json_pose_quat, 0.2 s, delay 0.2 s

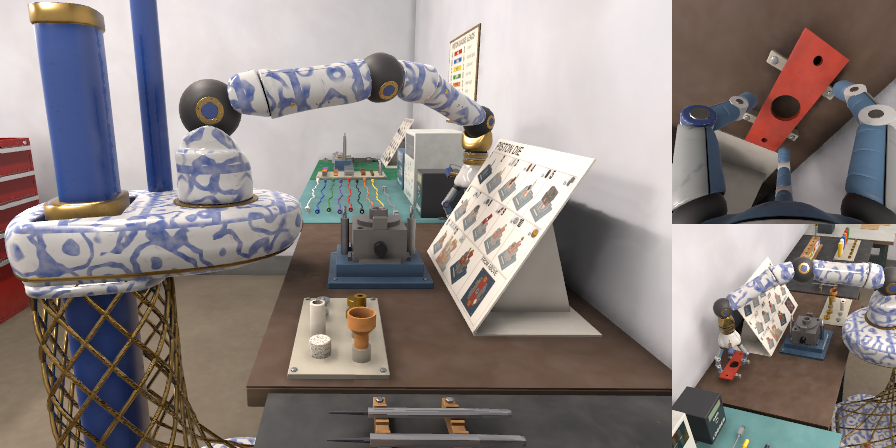R 677 138 49, -2 1 -100, 97 -25 -3, 102, tips 0 -43 147, 58 34 148, -57 33 148. Base. Camera 79 -943 337, 22 95 -24, 97 -23 -1
{"arm": {"position": [0.677, 0.138, 0.049], "rotation": [0.013, -0.791, -0.612, 0.004], "gripper": 0.102, "thumb": [0.000, -0.043, 0.147], "index": [0.058, 0.034, 0.148], "middle": [-0.057, 0.033, 0.148]}, "base": [0.000, 0.000, 0.000]}

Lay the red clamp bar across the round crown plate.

{"arm": {"gripper": 0.116, "index": [0.069, 0.040, 0.147], "middle": [-0.067, 0.039, 0.148]}}
